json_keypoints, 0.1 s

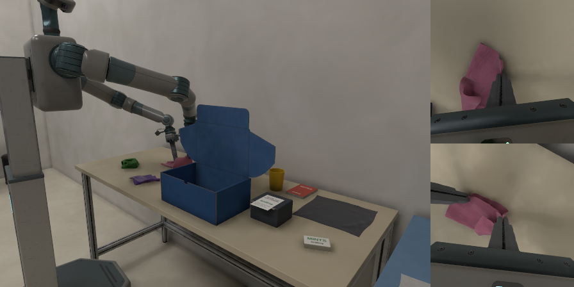R 692 -79 71, -1 6 -100, 41 -91 -6, 3. L 675 48 20, 0 -34 -94, 64 72 -26, 2. Base. Camera -204 -1446 528, 61 76 -23, 78 -62 0
{"right": {"points": [693.0, -85.8, 190.6, 687.5, -68.5, 71.5, 696.9, -89.0, 70.2]}, "left": {"points": [675.2, 88.9, 133.2, 682.5, 56.6, 17.3, 668.0, 40.3, 23.1]}, "base": [0.0, 0.0, 0.000]}

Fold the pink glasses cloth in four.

{"right": {"points": [693.0, -85.7, 190.7, 687.8, -69.0, 71.5, 696.6, -88.3, 70.4]}, "left": {"points": [676.3, 92.6, 145.9, 682.8, 59.3, 30.3, 670.0, 44.8, 35.5]}}
